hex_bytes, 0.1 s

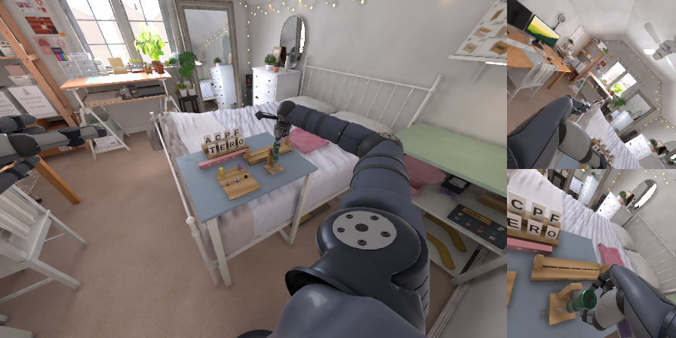R 114 420 705, 0 100 0, 8 0 100, 19, tips 15 23 124, 15 69 125, 6 45 64, -10 42 57, -22 41 52. L -245 95 195, 26 11 96, 97 -3 -26, 96, tips 15 12 123, 21 -106 124, 4 -106 125, -13 -107 122, -28 -104 102. Camera 585, 0 64 77, 100 0 0

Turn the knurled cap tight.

7F58028018007FE970F56800800800800800800800800800800800800800800800800800800800800800000800800800800800800800800800800800800800800800
